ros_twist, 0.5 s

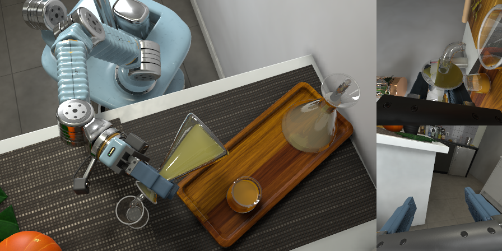R 317 -255 931, 88 43 -19, 47 -80 37, 94. L 464 544 1131, 14 99 8, -19 11 -98, 34. Camera 554 634 1788, -30 -16 -94, -47 88 0

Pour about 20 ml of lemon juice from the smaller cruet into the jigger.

right_twist: {linear: {x: 0.000, y: 0.000, z: 0.000}, angular: {x: 0.00, y: 0.00, z: 0.00}}
right_gripper: {position: 0.094}
left_twist: {linear: {x: 0.022, y: -0.009, z: 0.024}, angular: {x: 0.19, y: 0.47, z: 0.01}}
left_gripper: {position: 0.024}
